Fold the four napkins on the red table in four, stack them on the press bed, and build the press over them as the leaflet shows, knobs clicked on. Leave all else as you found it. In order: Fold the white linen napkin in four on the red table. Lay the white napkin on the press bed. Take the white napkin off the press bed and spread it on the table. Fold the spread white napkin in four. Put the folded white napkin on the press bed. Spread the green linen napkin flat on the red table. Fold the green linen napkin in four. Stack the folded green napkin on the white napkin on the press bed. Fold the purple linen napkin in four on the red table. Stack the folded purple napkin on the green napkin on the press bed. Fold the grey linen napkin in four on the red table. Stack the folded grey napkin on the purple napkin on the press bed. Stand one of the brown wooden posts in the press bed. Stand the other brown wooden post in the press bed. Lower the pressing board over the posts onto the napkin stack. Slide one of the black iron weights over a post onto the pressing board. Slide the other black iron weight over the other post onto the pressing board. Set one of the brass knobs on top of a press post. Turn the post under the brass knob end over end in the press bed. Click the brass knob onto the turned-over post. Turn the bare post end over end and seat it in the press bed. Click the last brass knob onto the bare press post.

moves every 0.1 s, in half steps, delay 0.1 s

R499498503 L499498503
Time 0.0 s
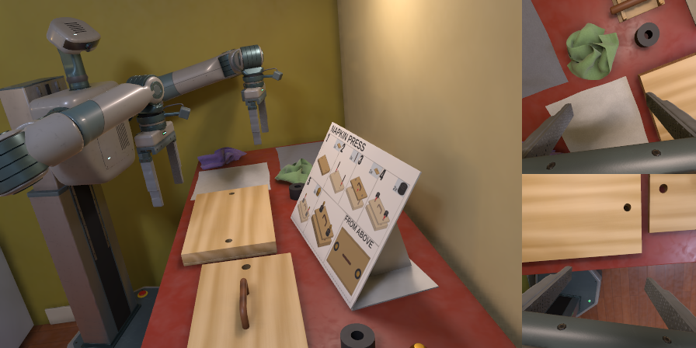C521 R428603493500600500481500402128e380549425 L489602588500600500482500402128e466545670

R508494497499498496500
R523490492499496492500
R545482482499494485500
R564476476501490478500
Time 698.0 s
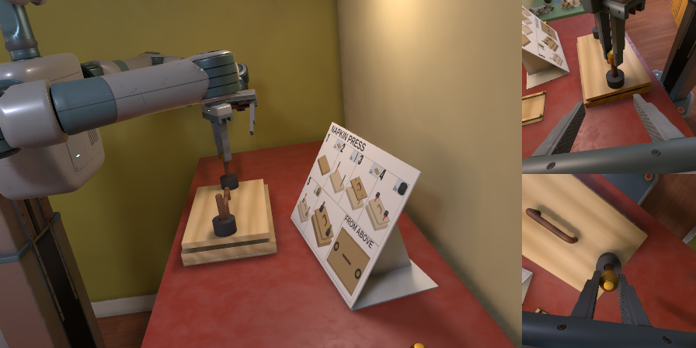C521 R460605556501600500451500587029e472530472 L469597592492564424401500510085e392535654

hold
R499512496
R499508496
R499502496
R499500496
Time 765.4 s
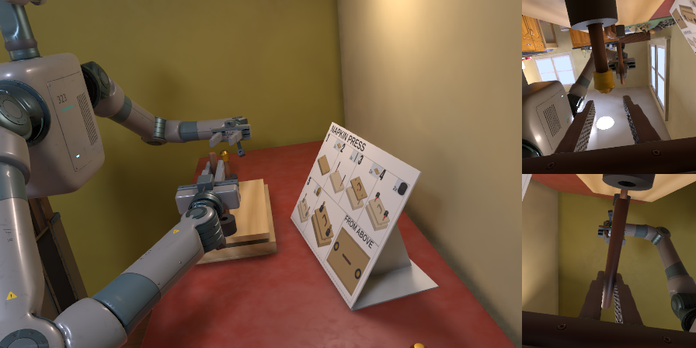C521 R462585486502489599400500502016e411597351 L459590550486489402599500486049e385594635

hold
R497498499500500506500 L499496498508502497500
R497498499500500513500 L499494498515506495503
R499496498500500523500e511482490 L499490496525510492500
R499496498500500530500 L499488496532512489500
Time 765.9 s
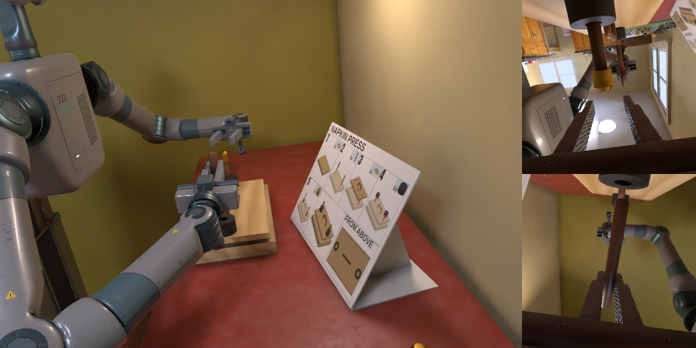C521 R462585486502489599400494502016e411596350 L459589550483496402599499483052e387591637

R499496498501500534500 L501488496538514487500
R497498499502500535500 L501488496540514486500
R497498499500500536500 L501488496540514486500
R499498498500500536500 L501490496540514486503
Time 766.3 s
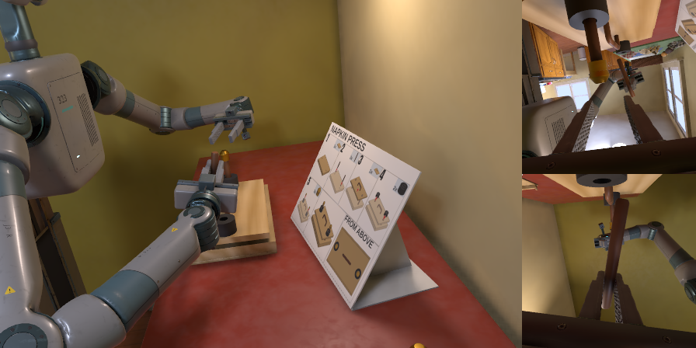C521 R463584486505490599404474502016e412593349 L459587549476519405597497475052e395584640

R499498498499500534500 L501490497540516486500
R499498498502500535500 L501490497540516486500
R497498499502500535500 L501490496540516486500
R497498499502500535500 L501492496540514486503
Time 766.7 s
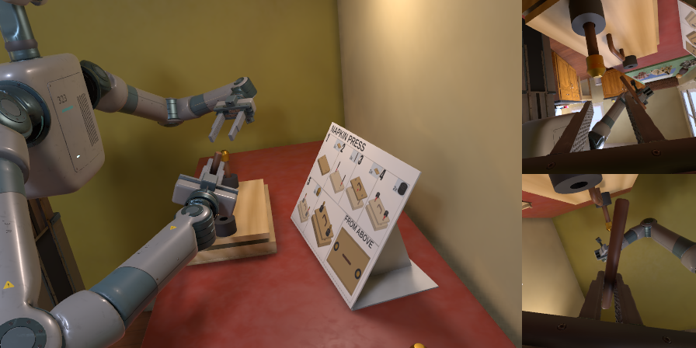C521 R463584486507491599411455502016e413590347 L460586549470541414594496465055e404577640

R497498499500500536500 L501494496540514486500
R497498499500500536500 L501494497540514486500
R499498498500500536500 L504494499538516487500
R497500499500500536500 L504496499538516487500
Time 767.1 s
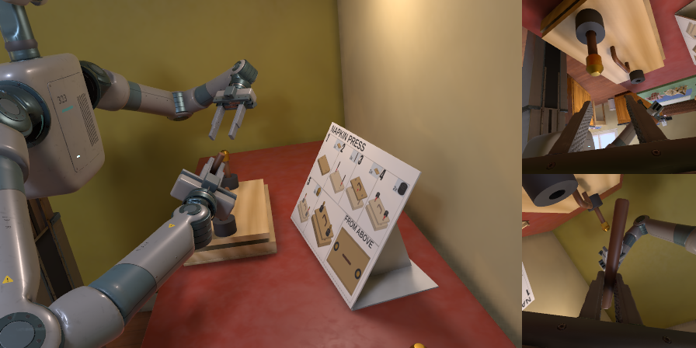C521 R463584486508492599422437502016e415587346 L460585548467562429590498457058e414572638

R498498501500500532500 L503496497530522483500
R498500501501500527500 L501494496521528480500
R497500499500500525500 L502492495514534478500e556482472
R497500499500500525500 L502492495512536479500e552470478
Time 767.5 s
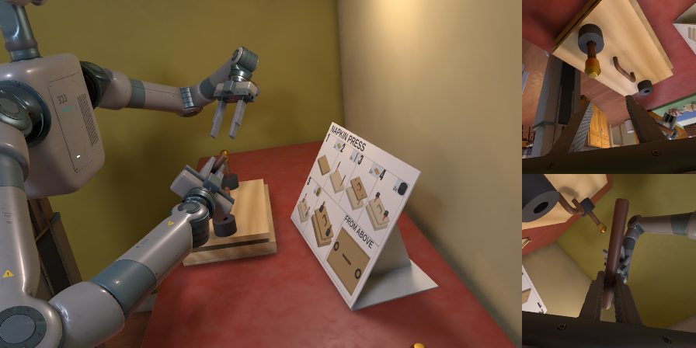C521 R463585486510493599434425501016e416584345 L461585548465574443583496444058e424570634

R499498498500500525500 L502494495512538479500e549458483
R497500499500500525500 L502494493512538479500e546454486
R498500501500500525500 L504494492510538480500e545452484
R498500501500500525500 L504494492510536480500e542452486
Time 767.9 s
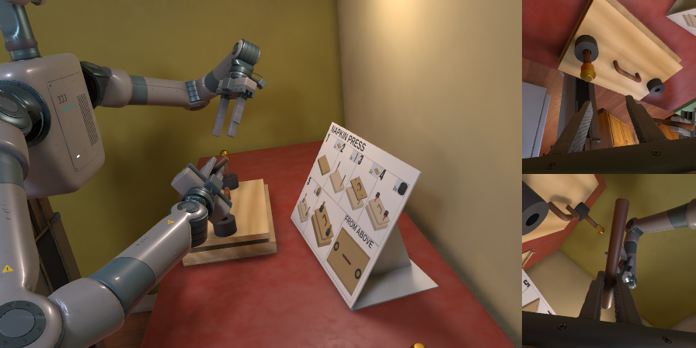C521 R463585486511495599446416501016e417582344 L462584547463582456568492427058e431562631

R498500501500500525500 L506494492510536480500e541448484
R497502499500500523500 L506494492509536478500e538452483
R497500499501500523500 L506494492511538477500e537452483
R497502499500500523500 L505496490511538477500e536450481
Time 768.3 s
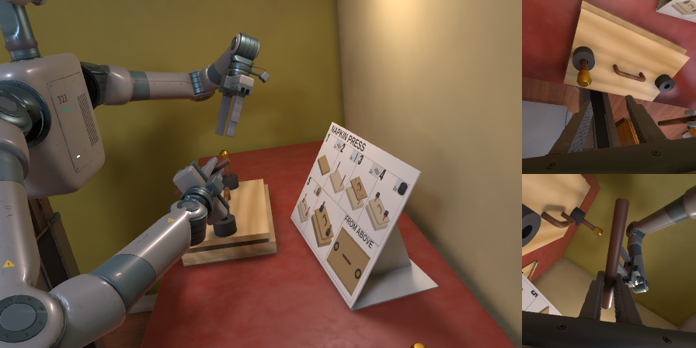C521 R463585486511496599459409501016e418580343 L463583546466589469550489414058e438554629

R498500501500500525500 L505496490512538479500e537448479
R498502501500500525500 L507496489510536480500e533444480
R498502501500500525500 L507494489510536480500e528446484
R498502501500500525500 L506494487509536478500e529446479
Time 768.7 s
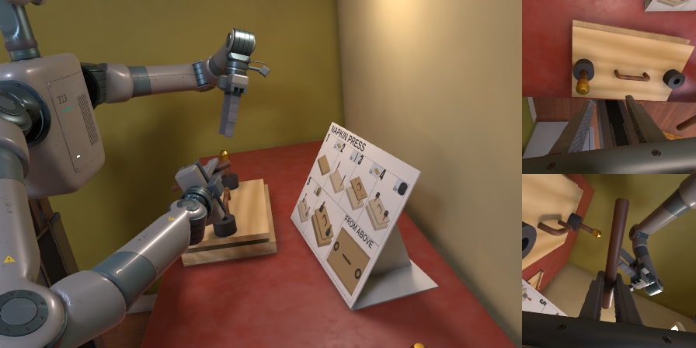C521 R463586486512497599472404501016e419578343 L464583544471594482529490405058e443545626

R497502499500500525500 L506496487509538478500e528448478
R497502499500500523500 L506496485510538480500e525446481
R498502501500500523500 L506496485510536480500e526444476
R498502501500500523500 L506496485510536480500e526448476
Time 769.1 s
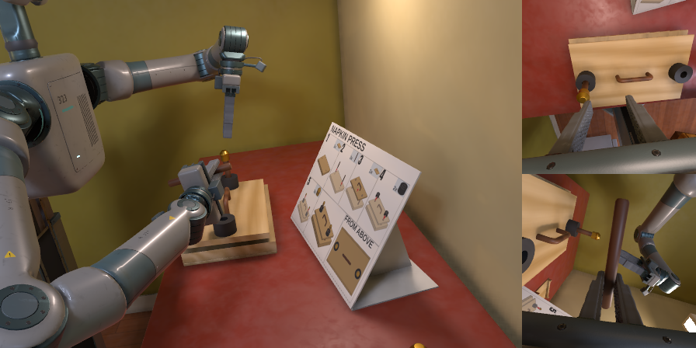C521 R463586486512499599486401501016e420576342 L466582541480598492506494400058e447536623

R498502501500500525500 L506500485509536478500e522460473
R498502501501500527500 L505498484507538478500
R498502501502500529500 L503500478502538480500
R498504501502500529500 L502498476496538482500
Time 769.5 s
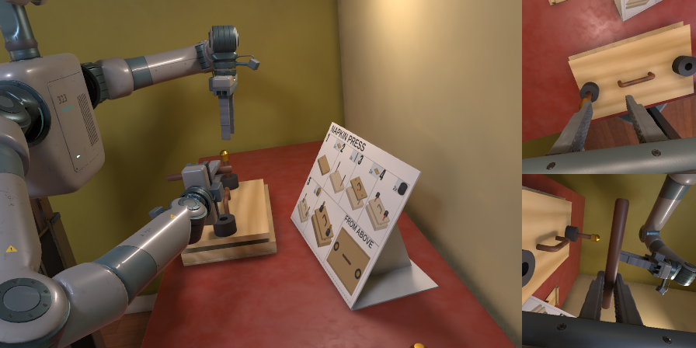C521 R463587486512500599501400500016e421574342 L467583539491600500485499401058e451531619

R496504501500500532500 L500500470492540484500
R498506501500500532500 L500500468490540484500
R496508501501500534500 L499502466489540487500
R498508501501500534500 L498502465489540487500
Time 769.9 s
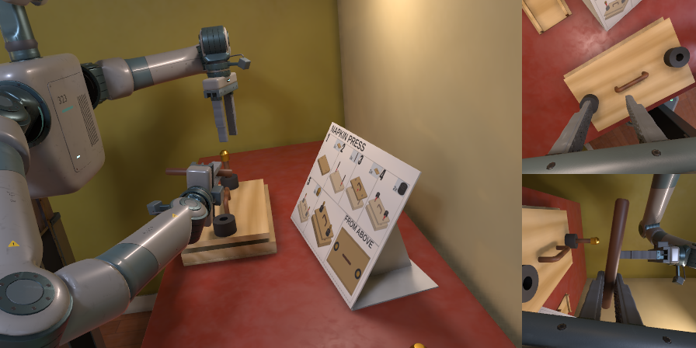C521 R463588486512502599520402500016e423572342 L467583533500600496462497407058e452532617

R498510501501500534500 L498504463488540485500
R498510501499500534500 L495504461488540485500
R498512501499500534500 L495504460488540485500
R498510501500500532500 L495504460489540487500
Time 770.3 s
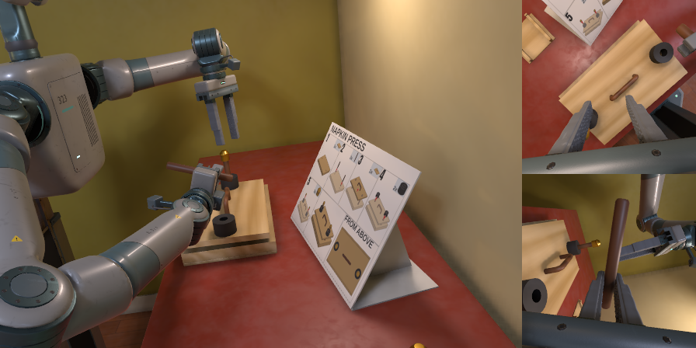C521 R463590486512504599539408499016e424570342 L467584527506599490442495419058e453534616

R498512501500500532500 L494504458488540485500
R496512501501500534500 L495504460490540484500
R496512501501498534500 L493504460490540484500
R496512501501498534500 L493506462490540484500
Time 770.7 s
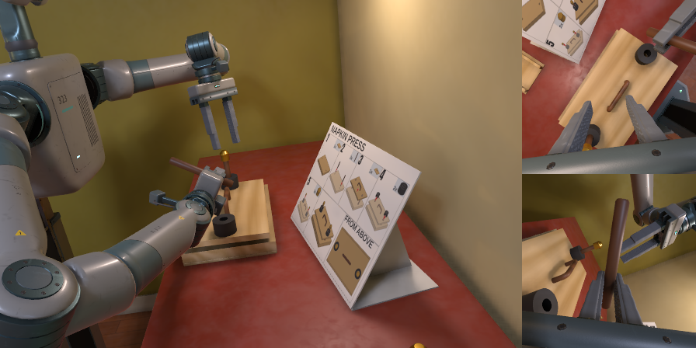C521 R463592486511506599556417499016e426569342 L467585520511598482424497435058e454537615

R498512501500500532500 L493506462489540487500e501536497
R498514501499500534500 L494506464489540487500
R498514501500500536500 L493506467488534489500
R496516501501500540500 L491506469489528491500
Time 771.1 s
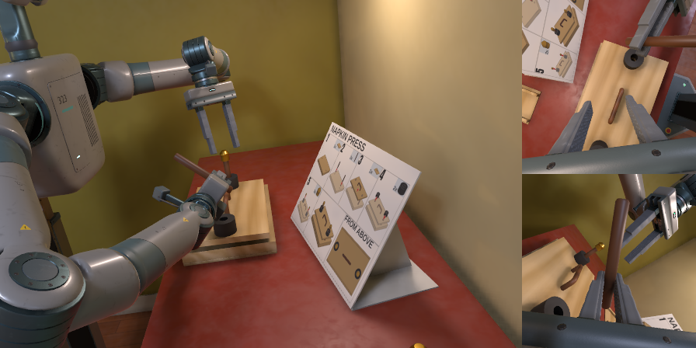C521 R463595486509507599571429499016e428567343 L466586514514595473411500454058e454542614

R496516501500500542500 L491508469488524496500
R496516501500500542500 L491510469488522496500
R498518501500500544500 L491512469488522496500
R498518501500500544500 L490512472488522496500
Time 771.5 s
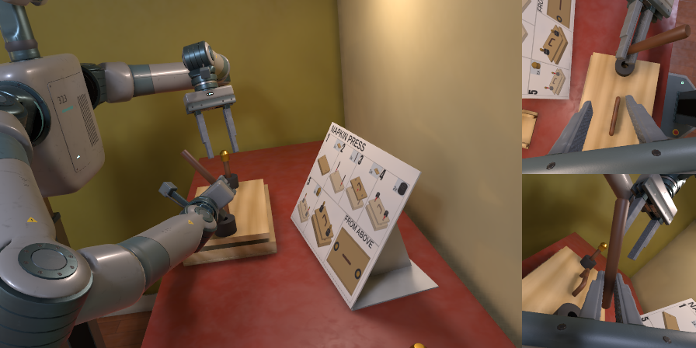C521 R463597486507509599586449498016e430565343 L465588509512593465406500466058e454546614

R498520501500500544500 L490514472489522498500
R496520501500500542500 L491514474489522498500
R496522501500500542500e524486513 L491516474489520498500
R498522501500500542500e526484514 L489516474488520496500
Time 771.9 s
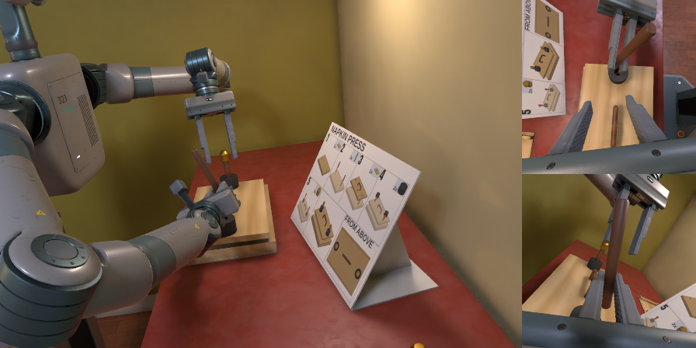C521 R463601486505510599596472498016e433563345 L464590504509590458402499478058e453551614

R498522501501500540500 L490516476488520496500
R496520501500500538500 L491516480489518498500
R496518501500500532500 L492512484491514499500
R498512501500500523500 L494508487493510498500
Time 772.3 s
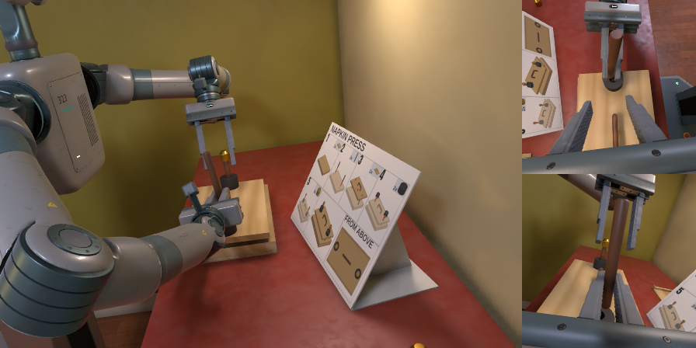C521 R463605486503510599600494498016e436561346 L463593500505588452401500488058e452555614

L496504493
R498502501500500506500 L497502497497504499500
hold
hold
